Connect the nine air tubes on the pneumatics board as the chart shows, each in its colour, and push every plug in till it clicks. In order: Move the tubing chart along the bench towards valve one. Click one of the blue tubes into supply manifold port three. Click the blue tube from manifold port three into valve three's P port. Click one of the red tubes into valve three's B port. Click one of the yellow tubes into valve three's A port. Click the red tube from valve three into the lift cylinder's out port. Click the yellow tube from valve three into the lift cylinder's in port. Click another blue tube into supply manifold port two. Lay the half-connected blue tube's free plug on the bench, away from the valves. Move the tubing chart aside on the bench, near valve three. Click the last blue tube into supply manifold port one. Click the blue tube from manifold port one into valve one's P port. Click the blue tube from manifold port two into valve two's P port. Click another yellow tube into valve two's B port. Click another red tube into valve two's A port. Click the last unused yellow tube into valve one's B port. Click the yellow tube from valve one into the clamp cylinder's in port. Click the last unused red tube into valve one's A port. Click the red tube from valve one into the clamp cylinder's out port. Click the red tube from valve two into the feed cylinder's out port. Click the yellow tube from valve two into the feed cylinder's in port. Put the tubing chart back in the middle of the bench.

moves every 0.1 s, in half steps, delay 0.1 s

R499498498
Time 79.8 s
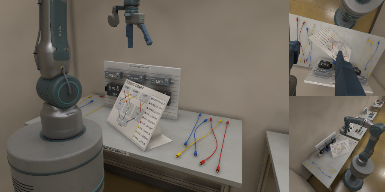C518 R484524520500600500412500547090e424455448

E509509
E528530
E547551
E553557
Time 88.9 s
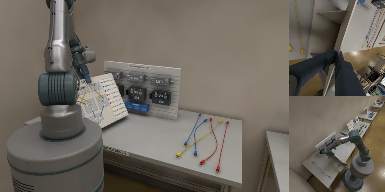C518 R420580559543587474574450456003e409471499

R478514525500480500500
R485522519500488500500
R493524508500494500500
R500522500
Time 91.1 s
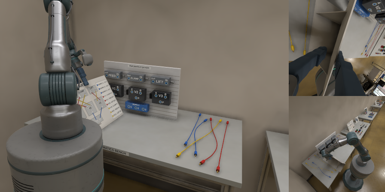C518 R415582564546586480579450465030e405473500

R504418498
R551434477
R592460461500500500497
R612484452501500502497
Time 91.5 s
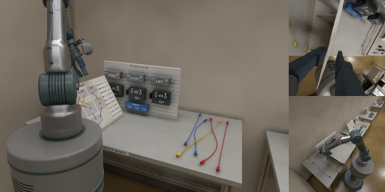C518 R421568562545587480579451464030e411466491

R614502451
R612516452
R612522452
R611528450500500500500
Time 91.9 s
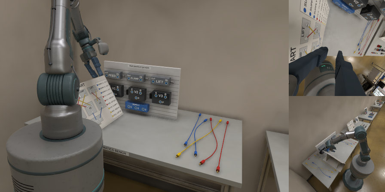C518 R446569552544588480580452464027e420462484

R611530450
R609534450502500499500
R608538453502500499497
R608540453
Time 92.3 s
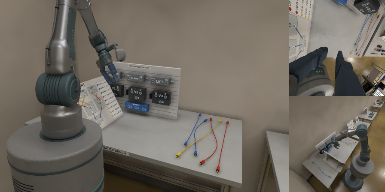C518 R470577541543588480580453464027e429462481

R608542453502500499500
R606546454
R604548452500498500500
R603552455500498500500
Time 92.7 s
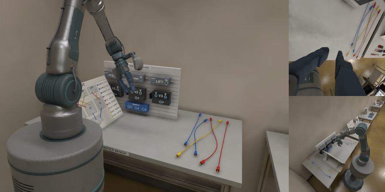C518 R493587532542589481581454463024e439464483

R603554456502500499500
R601556457502500499500
R598556455502500499497
R598560455502500499500
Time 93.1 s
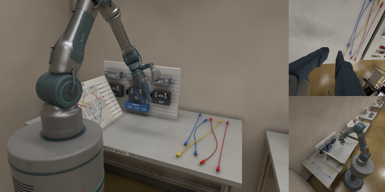C518 R516599522541589481581455463024e454470486

R597564458
R594566459500500500500
R592570460
R588574462502498499500
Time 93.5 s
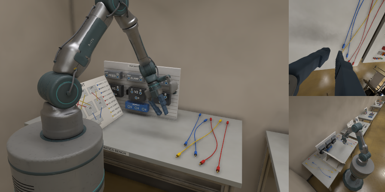C518 R537613513540590481582456463021e472480488

R581574465
R569566468502500499500
R553558476
R535548484
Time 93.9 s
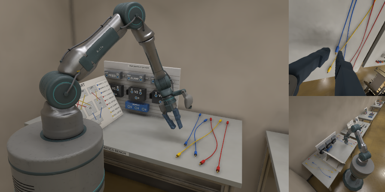C518 R554628506539590482582457463021e486492488

R520534491
R507516497
hold
hold
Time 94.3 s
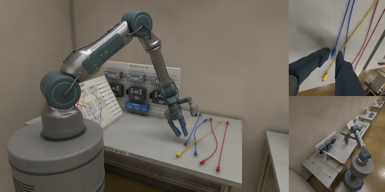C518 R558635504540590482582457463021e490496489

R497498499
hold
hold
hold
R501506497
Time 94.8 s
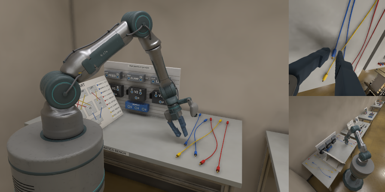C518 R558635504540590482582456463021e490496489

R506516495
R512524492
R513528490500502500500
R511526491
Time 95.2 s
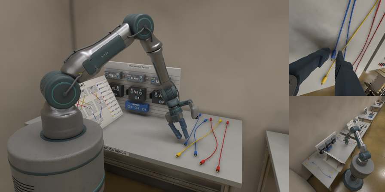C518 R560639503540590482582457463021e493501489

R508520494
R506512495
R505508496
R501506497
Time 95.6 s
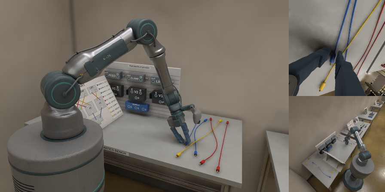C518 R563644502539590482582457462021e496504489

R497506499
R497508499
R499508498
R499510498
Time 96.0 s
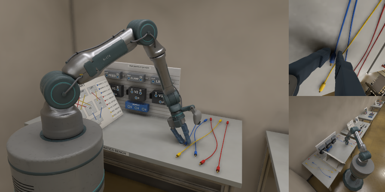C518 R562644502539590482582457462020e496504489

R499510498499500498488
hold
hold
hold
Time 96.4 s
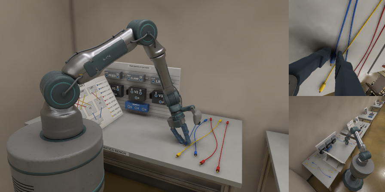C518 R562644502538591482582458462017e496505489

hold
hold
hold
hold
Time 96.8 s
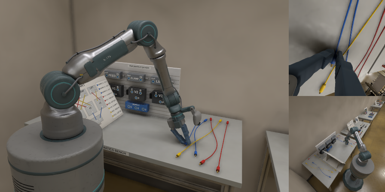C518 R562645502539590482582457462010e496505489

hold
R497478499
R491452495500502500500
R471432485500510500500
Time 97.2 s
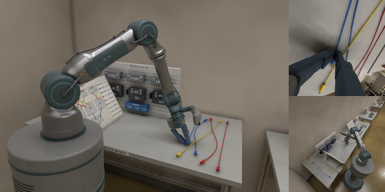C518 R562643502539590482582457462010e494501488

R450424473501520502500
R437418469502528504500
R429414467502532503500
R423416469500536504500
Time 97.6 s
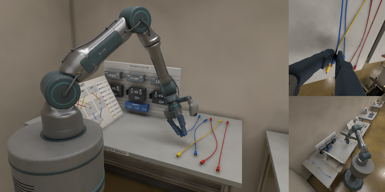C518 R552626496535591477575458449010e483486483

R423418472501540504500
R423424476502542506500
R421428479503544506500
R421434484503546505500
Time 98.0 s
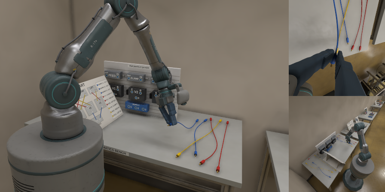C518 R535609490525592470558461428010e469473477

R423438490504548505500
R421444494502550504500
R422450500503550504500
R421458504505552504500
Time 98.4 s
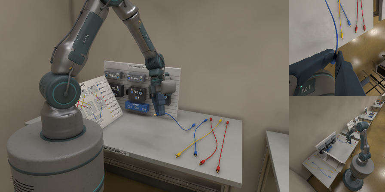C518 R521598489513593467533464413010e461467473

R423462508505552504500
R427468514506552503500
R426474518508554503500
R428480525508554502500
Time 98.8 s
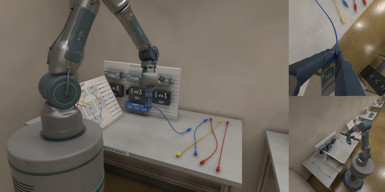C518 R503590491498595469493469405010e450462468

R433484528508554503500
R436490535507554503500
R439496539508554499500
R444504545508554499500
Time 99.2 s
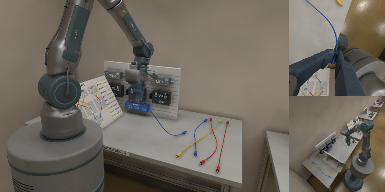C518 R489587498488597478456474414010e445460466

R450510550509554499500
R458516555509554499500
R465520560510554496500
R472526566510554495500
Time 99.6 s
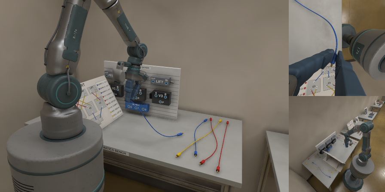C518 R479590509483598489425481437010e443460468

R480532570509552494500
R489538573509550493500
R495544575508550493500
R504548581507548492500
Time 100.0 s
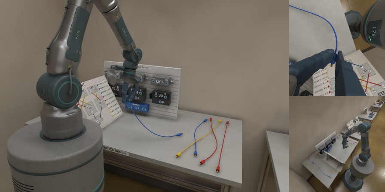C518 R476598524487599500406487469010e446464477

R511550582508546494500
R516554582507544493500
R521558582505542492500
R527560586504540492500
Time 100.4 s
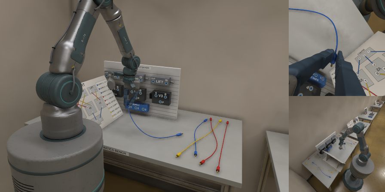C518 R479610542493600507400493502010e452472492

R532562586503538492500
R535564586503534492500
R536566584505530493500
R535560575503526495500
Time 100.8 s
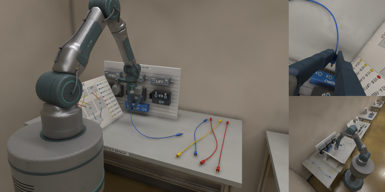C518 R486624561501600509404498529010e457486508

R532552565503520495500
R525538553503512497500
R516528539
R509514520502502499500
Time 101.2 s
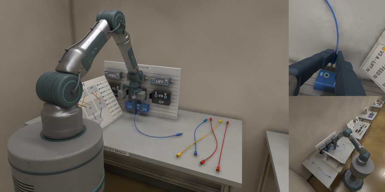C518 R493634574504600509409500541010e461497517

hold
hold
hold
hold
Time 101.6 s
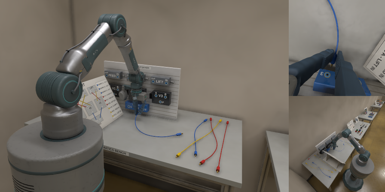C518 R493636576504599509409500541010e461498517

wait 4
R501498497
hold
hold
hold
R511494515502500499500
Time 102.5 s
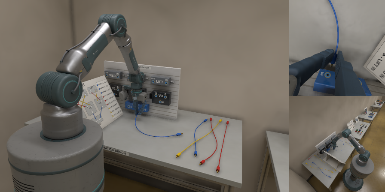C518 R494636576504599509409500541010e461498517

R520494530504502498500
R518496529
R511496519
R506496513
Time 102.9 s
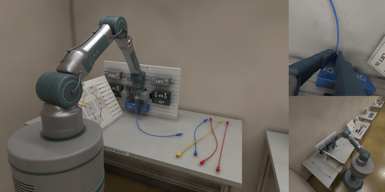C518 R497636581505599510409500542010e462501519

R504496509
R503498507
R503498507
R503498505
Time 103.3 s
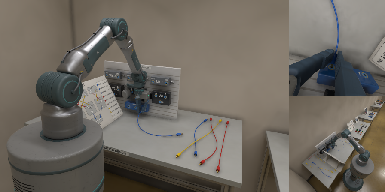C518 R498635583505599511409500542010e463502520

R503498505
R503498505
hold
hold
R498498490
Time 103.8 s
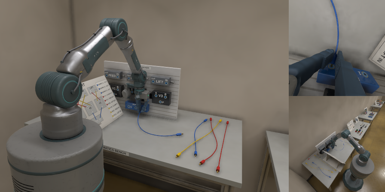C518 R498635583505599510409500542010e463503520

R492498479
R491498480
hold
R498498496
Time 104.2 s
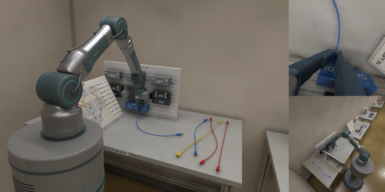C518 R497635581505599511409500542010e462501519

hold
hold
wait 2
R496496495502498499500
R494494492501496497500
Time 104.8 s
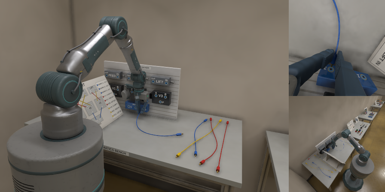C518 R497636581505599511409500542010e462501518

R497494499
R504496509
R506498513
R505498511
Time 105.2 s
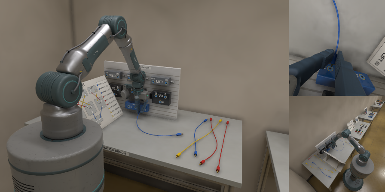C518 R497635582506599511408501540010e462501519

R503496507
R502496505
R502498505
R502498504
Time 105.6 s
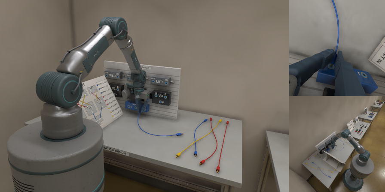C518 R498635583506599511408501540010e462502519

hold
hold
R502494504504500498500
R502490505507500497500
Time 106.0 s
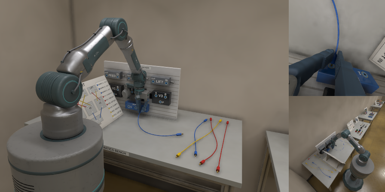C518 R498635584506599512409501540010e462502519

R504488509509500496500
R505488511509500496500
hold
R504494505504500498500
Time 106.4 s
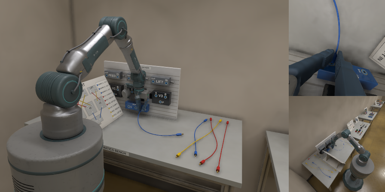C518 R499634585508598516408501540010e462501519

hold
hold
hold
R499498498500500500500
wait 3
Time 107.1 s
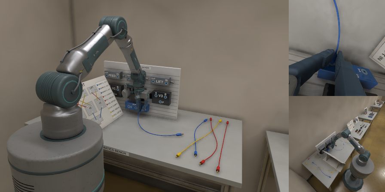C518 R499634585507598516408500540010e462501519

R499496498
hold
hold
hold
R499498498500500500509
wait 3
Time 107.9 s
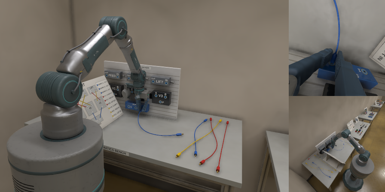C518 R499634585507598516408500540019e462501519

R499500498504500498500
R498510501515500494500
R499518503522502490500
R500518500520502491500
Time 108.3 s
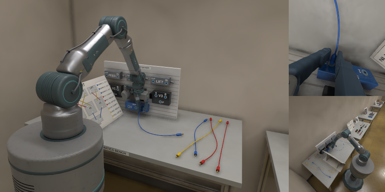C518 R499637586511596525409500541019e462500518

R501512497515500493500
R500506496509500496500
hold
hold
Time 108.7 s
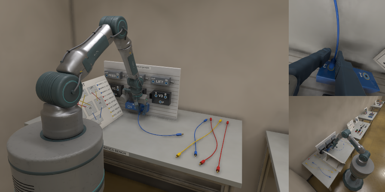C518 R499639586515594532409500541019e462500518

hold
R499498498500500500482
hold
hold
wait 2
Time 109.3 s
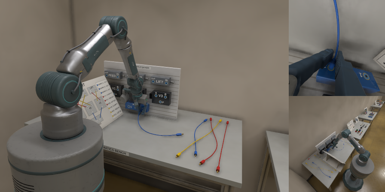C518 R499639586515594531409500541010e462500518

hold
R497496499498500501500
R497494499491500504500
R499492498484500508500
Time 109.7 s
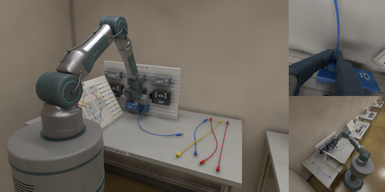C518 R499639585514595530409500541010e463501518

R502492504
R504496509
R507496515
R508494516500498500500
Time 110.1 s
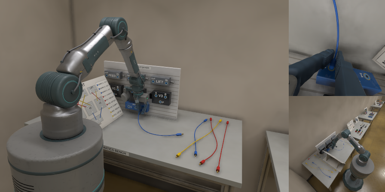C518 R499639585511597523409500542009e463502519

R508494518
R508494518
R507492515
R507492516
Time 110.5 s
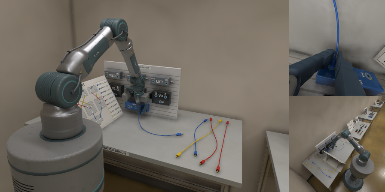C518 R499639586510597522409500541009e463503520

hold
hold
R505490511
R502490505
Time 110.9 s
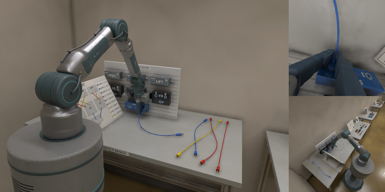C518 R500639587510597522409500541009e463504520

hold
hold
R501490502
R499490498
hold
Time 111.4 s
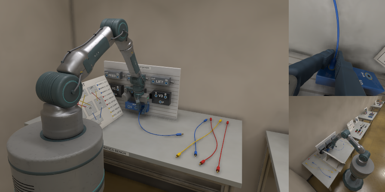C518 R500639587510597522409500541009e463503520

R499490498502500499512
hold
hold
hold
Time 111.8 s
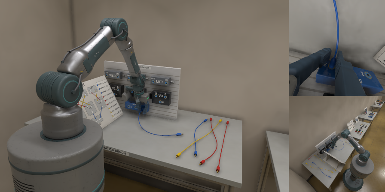C518 R499638587510597523409500541021e463502519

R498494496
R496474491
R493450484
R497428469501506502500
